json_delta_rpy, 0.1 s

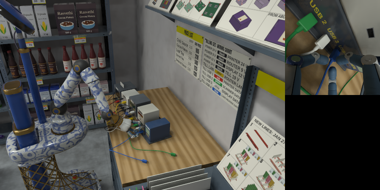R 500 -299 882, 74 -22 -64, 15 -87 48, 19, tips 0 -18 132, 15 8 133, -16 9 132. Base. Camera 5 -1402 1790, 38 80 -46, 90 -44 -2

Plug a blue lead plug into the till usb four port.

{"arm": {"position": {"x": -1.2, "y": 1.1, "z": 3.4}, "rotation": {"roll": 0.6, "pitch": 0.7, "yaw": 0.1}, "grip": 0.15, "thumb": {"thumb_x": 0.0, "thumb_y": -1.3, "thumb_z": 0.6}}}
